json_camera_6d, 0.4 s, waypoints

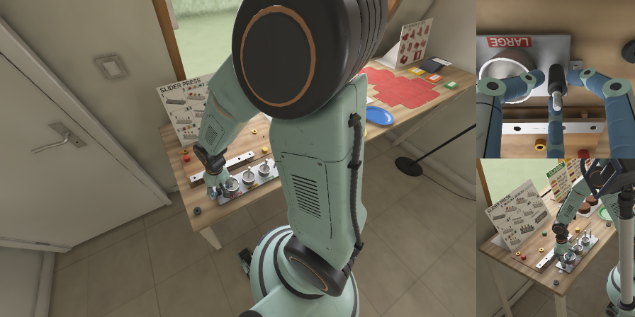R -80 124 656, 0 60 80, -100 -3 2, 29, tips 0 -23 147, 20 11 147, -19 11 146. Base. Head -30 55. Camera 670, 0 -58 -82
{"arm": {"position": [-0.080, 0.124, 0.656], "rotation": [-0.040, 0.796, -0.603, -0.999, -0.033, 0.023], "gripper": 0.029, "thumb": [0.000, -0.023, 0.147], "index": [0.020, 0.011, 0.147], "middle": [-0.019, 0.011, 0.146]}, "base": [0.000, 0.000, 0.000], "head": [-0.524, 0.955]}

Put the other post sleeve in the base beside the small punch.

{"arm": {"position": [-0.073, 0.071, 0.599], "rotation": [-0.040, 0.796, -0.603, -0.999, -0.033, 0.023], "gripper": 0.030, "thumb": [0.000, -0.023, 0.147], "index": [0.020, 0.011, 0.147], "middle": [-0.019, 0.011, 0.146]}, "base": [0.000, 0.000, 0.000], "head": [-0.524, 0.955]}
